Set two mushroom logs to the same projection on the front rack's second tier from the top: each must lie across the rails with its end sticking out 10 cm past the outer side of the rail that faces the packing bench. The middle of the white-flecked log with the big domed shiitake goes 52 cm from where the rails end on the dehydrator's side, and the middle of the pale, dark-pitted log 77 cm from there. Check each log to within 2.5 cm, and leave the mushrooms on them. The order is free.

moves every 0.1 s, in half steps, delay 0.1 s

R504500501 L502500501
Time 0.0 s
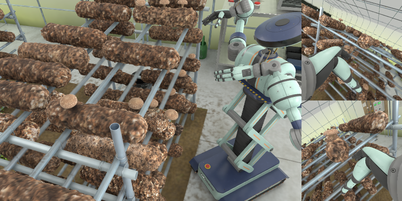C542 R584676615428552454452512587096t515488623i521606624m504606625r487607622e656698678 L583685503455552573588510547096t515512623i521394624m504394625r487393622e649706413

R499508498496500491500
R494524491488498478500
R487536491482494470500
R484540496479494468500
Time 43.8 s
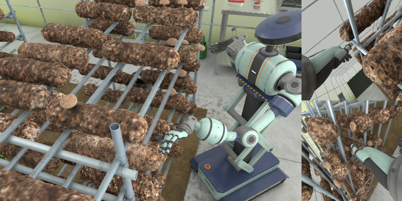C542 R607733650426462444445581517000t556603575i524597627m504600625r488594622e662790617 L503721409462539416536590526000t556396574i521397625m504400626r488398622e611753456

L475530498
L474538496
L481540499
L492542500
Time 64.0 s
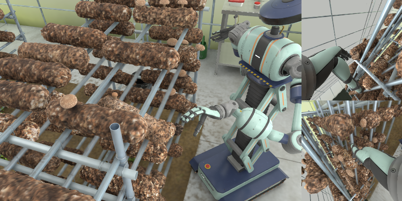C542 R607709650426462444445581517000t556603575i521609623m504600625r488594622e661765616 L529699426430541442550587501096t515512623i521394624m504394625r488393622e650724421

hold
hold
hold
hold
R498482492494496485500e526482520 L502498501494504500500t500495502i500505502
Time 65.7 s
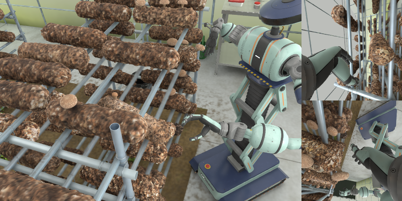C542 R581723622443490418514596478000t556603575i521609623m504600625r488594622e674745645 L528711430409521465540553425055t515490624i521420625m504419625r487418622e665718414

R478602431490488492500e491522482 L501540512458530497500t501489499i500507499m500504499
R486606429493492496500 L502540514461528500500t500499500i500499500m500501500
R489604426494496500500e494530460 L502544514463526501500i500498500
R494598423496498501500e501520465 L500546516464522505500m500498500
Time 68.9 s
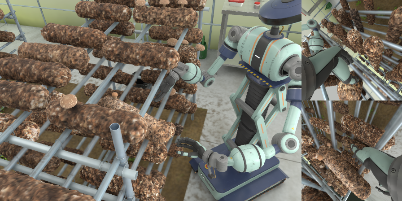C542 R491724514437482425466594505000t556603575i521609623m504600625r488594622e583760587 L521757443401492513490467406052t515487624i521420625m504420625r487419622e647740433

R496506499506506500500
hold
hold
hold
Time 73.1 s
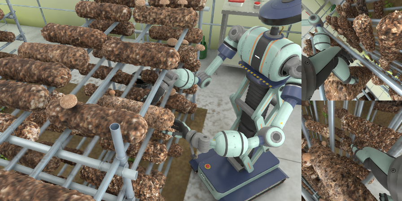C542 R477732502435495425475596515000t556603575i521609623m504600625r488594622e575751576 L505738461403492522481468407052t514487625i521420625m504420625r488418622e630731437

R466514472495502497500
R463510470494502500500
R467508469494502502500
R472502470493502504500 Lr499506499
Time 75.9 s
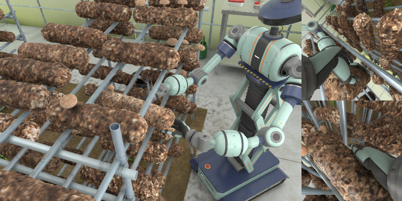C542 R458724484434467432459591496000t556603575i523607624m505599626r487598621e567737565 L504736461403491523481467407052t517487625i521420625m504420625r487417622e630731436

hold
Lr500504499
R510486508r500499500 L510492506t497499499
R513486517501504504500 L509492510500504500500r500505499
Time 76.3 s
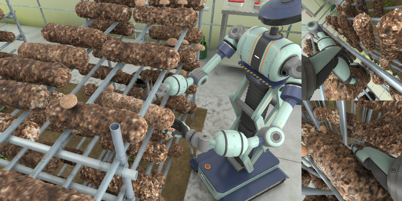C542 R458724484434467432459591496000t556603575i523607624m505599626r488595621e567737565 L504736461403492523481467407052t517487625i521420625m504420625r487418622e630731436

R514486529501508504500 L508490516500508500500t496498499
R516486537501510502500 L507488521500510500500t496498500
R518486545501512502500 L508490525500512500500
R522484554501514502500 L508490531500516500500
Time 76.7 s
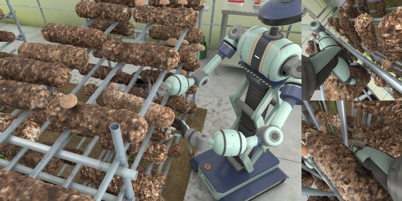C542 R459724489431467435458591498000t556603575i523607624m505599626r488594621e569741566 L504736464404492527477468408053t516488624i521420625m504420625r487418621e628730437

R525484564501518502500e522518490 L508490537501518502500t496497500
R528484575501520504500e529522486 L508488546501520502500r501505500
R529484581503522503500e530522490 L507492552500520500500
R531484587502522501500e526520497 L507490558500520500500
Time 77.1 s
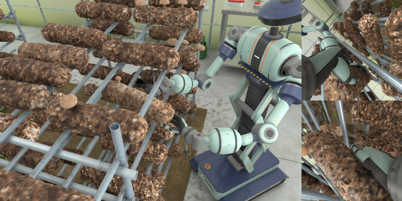C542 R462723502424468444459591503000t556603575i523607624m505599626r488594621e576748566 L504736471408492539465468412052t515487624i521420625m504420625r487418621e623728441

R530484591502520501500 L508492564500520500500
R531488593502520501500 L509492568501520498500
R531488593502518501500 L512492571501518498500r500506500
R531490593504516499500e506514530 L515492575501514498500
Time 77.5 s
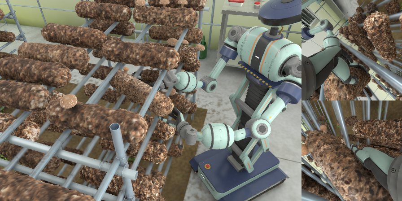C542 R467723521416469455461591511000t556603575i523607624m505599626r488594621e584755569 L504735484415492552452469418052t515487625i521420625m504420625r488419622e616726447

R531488593504512499500e501514537 L518496578501510498500
R530488591504510499500e500512539 L521498581503508497500t496497499
R529492588504508499500e499512537 L523498579503506497500
R527492578504506499500e497508536 L521498573503506497500
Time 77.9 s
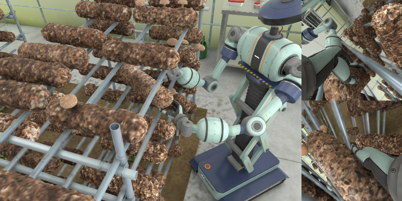C542 R472723540411472463464592516000t556603575i523607624m505599626r488594621e588760576 L505736500420493560444472422052t515487625i521420625m504420625r488420622e614728452

R522494569504504499500 L521500563503504497500
R519494555503500497500 L520498555
R518498545 L520496544501500498500r500504499
R516498537499500498500 L518498537
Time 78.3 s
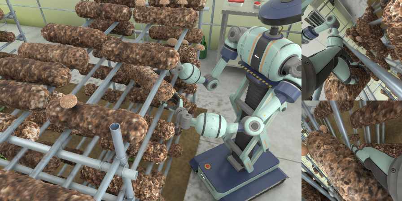C542 R476725555410475465467593518000t556603575i523607624m505599626r488594621e591763584 L508737514422493562441475423052t515486624i521420625m504420625r488420622e614731455

R511500528499500498500 L515498527
R508500514497500497500 L512496513500500500500
R505504505497500497500 Lt497498500
R504502499495500497500 Lr500503500
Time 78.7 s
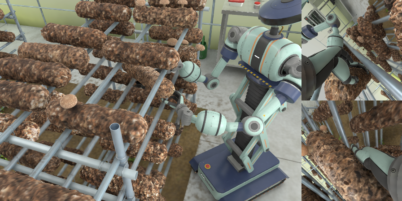C542 R477727561409477466470594516000t556603575i523608623m505600626r488594621e592765587 L510737520422494562441476423051t515486624i521420625m504420625r488420621e615733456

R506502498495500497500
R506500500e485494498 Lt497498500
R507502502498500499500e486494502
R505506503498500499500 Lr500502499
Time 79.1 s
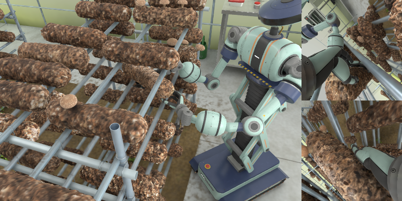C542 R477729560408478466472595513000t556603575i523608623m505600626r488594621e593765587 L509737519422494562441477423052t515486624i521420625m504420625r488420622e615733456

R505508503 L509492502
R506508500
R506508500 Lr500502500
R506506500
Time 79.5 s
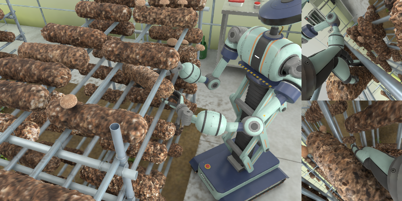C542 R477732561408478467473595512000t556603575i523605624m506598626r488594621e594766588 L510737520422494562441477423051t516485624i521420625m504420625r488419621e615733456

Ri500496501 Lt495500500
hold
Lt495501500
R509500504 Lr499503500
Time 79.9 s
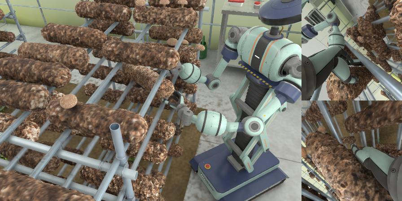C542 R477733561408478467473595512000t556603575i524602625m506595626r488594621e594766588 L510737520422494562441477423050t516485625i521420625m504420625r488419621e615733456

R515506509504502501500m500497500 Lt494501499
R523512517507506502500i500497501m500495500
R532516527511510503500m500496500 Lt494501499
R541516537515512502500e523510508 Lr500504500
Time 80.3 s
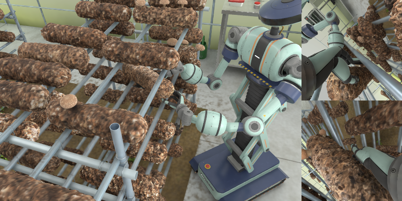C542 R480735563408478468472595516000t556603575i524600626m506591626r488594621e597767588 L510737520422494562441477423051t516486624i521420625m504420625r487419621e615733456

R548506548519512501500e522508515 Lt493501500
R551490555520514499500e517506516
R554472558518512499500e506502515
R553458552516508504500e503502518
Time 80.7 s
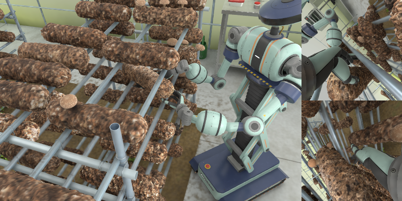C542 R489735573405482474474591532000t556603575i524599626m506590626r488594621e605770592 L510737520422494562441477423052t516487625i521420625m504420625r488419622e615733456

R550452543514504513500e507504521
R546448527510500522500e517504525 Lt492500499
R542452512506492531500e528506530
R539458500505486536500e534506537 Lr499503500
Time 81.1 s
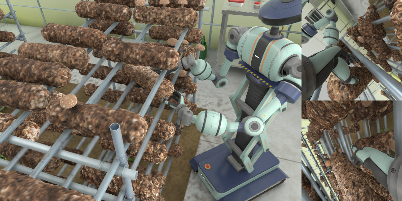C542 R499726580407474474465585540000t556603575i524599626m506590626r488594621e610772598 L510737520422494562441477423052t516487625i521420625m504420625r488419622e615733456

R539468490503482536500e535504540
R539472482505478534500 Lt492499499
R539476473505478534500
R539478467504478532500 Lt492499499
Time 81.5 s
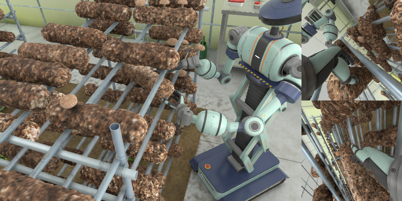C542 R506718577421454461440571536000t556603575i524599626m506590626r488594621e620773608 L510737520422494562441477423052t516487624i521420625m504420625r487419622e615733456

R540478463504478532500
R543478460504480532500e517502495
R551482460502482532500e529506470 Lr500504499
R560492462499484529500e539504469
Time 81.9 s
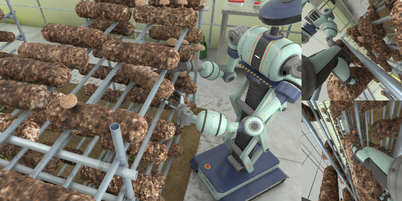C542 R516713567442437448419552527000t556603575i524599626m506590626r488594621e631773611 L510737520422494562441477423052t515487624i521420625m504420625r487419622e615733456

R566508468500484523500e543498491 Lr501504499
R571524477500484516500e551494505 L510494506t492499499
R576536489499486511500e561490511 L518494512499496502500
R580544498498490509500e568484509 L531496523499494502500
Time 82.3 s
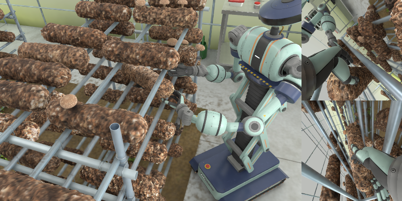C542 R529716562455431443411542519000t556603575i524599626m506590626r488594621e642772611 L510737520421494561441477423053t515488624i521420625m504420625r488419621e615733456

R581548510500494506500 L542496533498490501500t491498500
R578554523499498504500 L550496541498488501500t491497500
R572560539497502503500e566470516 L551498547499488502500r500503500
R566566549497504503500e553470528 L550498551499488502500
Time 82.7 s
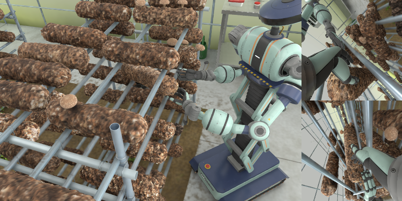C542 R545727564459429443409539516000t556603575i524599626m506590626r488594621e662765615 L518738526417494555447476418053t515487625i521420625m504420625r488420621e621738452

R559570553496504501500e537470538 L549498551497488503500t492497499
R553576552e519474542 L547500554497488503500r499503500
R549582551496498501500e500480554 L543502555495488503500
R545582546497498503500e482486558 L540502558495488503500
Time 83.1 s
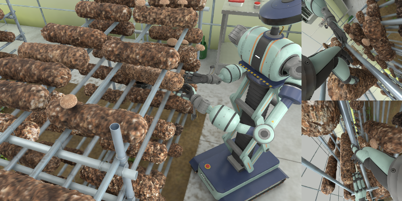C542 R556742575458428445410539517000t556603575i524599626m506590626r488594621e675756624 L528739536412494547456475414052t514487625i521420625m504420625r488419622e627740448

R544572540497498503500e471490557 L537500556495490503500r500504500
R542560534496500501500e469492549 L537500554495492503500e484490508
R534544526496500501500e472500534 L532502552495492503500
R525530518496500501500e479506516 L529502548494492502500t493498499
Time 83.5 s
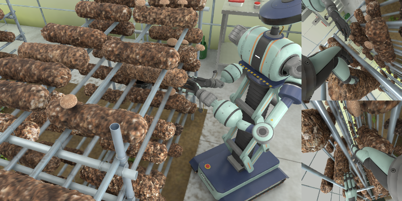C542 R565757583459426447409539516000t556603575i524599626m506590626r488594621e674750637 L535741546409493541463471412052t515486625i521420625m504420625r487419622e625736446

R518518512496500501500e485510500 L524504543496490501500e509548549
Re488512495 L522506546496490501500e509544551
R503502503 L521508540497492503500r500505499e508534546
L517514533496494501500
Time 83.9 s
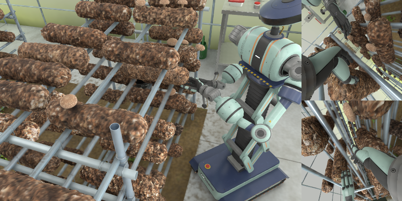C542 R567760585459425448409539515000t556603575i524599626m506590626r488594621e673749640 L538742554406494533470469410051t515486624i521420625m504420625r487419622e630749457

L512518524496498501500
L508522514
L506524507r501504499
L503526503
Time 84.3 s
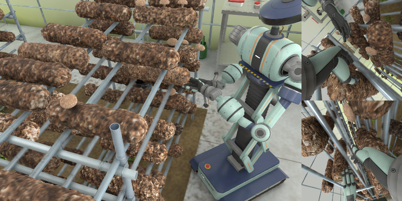C542 R567760585459425448409539515000t556603575i524599626m506590626r488594621e672749640 L540747558405494531472468410052t515486624i521420625m504420625r487419622e634755464

L503520505
L505520505t495498499
L505514505t499498500r500499500
Lt503500500r499497501
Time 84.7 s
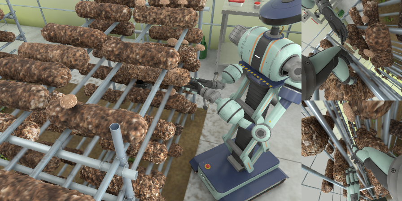C542 R567760585459425448409539515000t556603575i524599626m506590626r488594621e672749640 L540751558405493532472467410050t508485623i521420625m504420625r488423621e635756464

Lt506501501
hold
Lr500499500
Lt502501500
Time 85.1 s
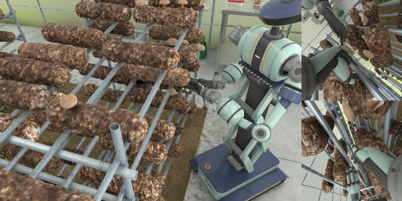C542 R567760585459425448409539515000t556603575i524599626m506590626r488594621e672749640 L540752558405494532472467410051t514486624i521420625m504420625r487420622e634756463

L507500502
R502500499 L507500504
hold
hold
R502500501
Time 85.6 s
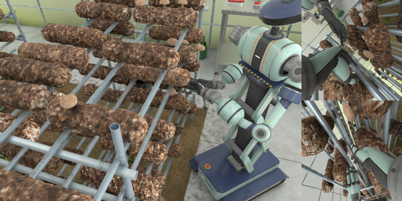C542 R567760585459425448409539515000t556603575i524599626m506590626r488594621e672749640 L540752558405494532472467410052t515487624i521420625m504420625r487420622e635756463

hold
L507500502t500502500i500498500m500498500r500498500
L516502498t500505500i500494500m500495500r500494500
L529504490t500508500i500491500m500492500r500491500
L541508483t500510500i500489500m500490500r500490500
L551512474t500511500i500489500m500489500r500489500e529496461
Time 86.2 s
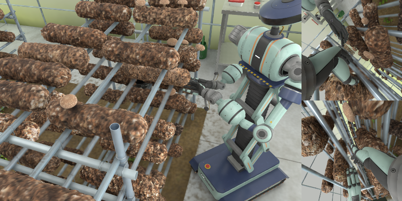C542 R567760585459425448409539515000t556603575i524599626m506590626r488594621e672749640 L542753557405494532472467410061t515491624i521415625m504415625r487414622e637757462

L562516467t500512500i500489500m500489500r500489500e539496453
L567516464t500512499m500489500r500489500e544492447
L568518461t500511499i500491499m500489500r500489500e546490447
L566516460e546484445
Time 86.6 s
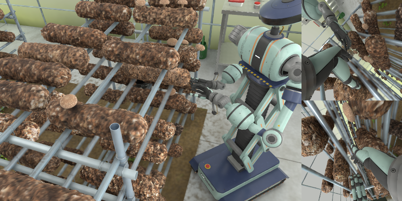C542 R567760585459425448409539515000t556603575i524599626m506590626r488594621e672749640 L554756550405494532472467410090t515506624i521401625m504401625r487400622e648759455

L563516463i500495499e542480448
L557514466e535476452
L547512475e522476459
L535508483e510478466
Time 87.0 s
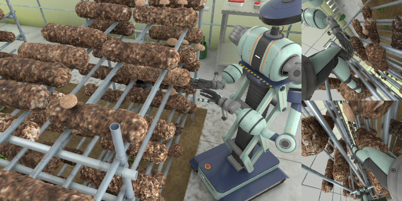C542 R567760585459425448409539515000t556603575i524599626m506590626r488594621e672749640 L567760541405494532472467410096t515512623i521394624m504394625r487393622e663757445

L521504493e496484478
Le484488488
hold
hold
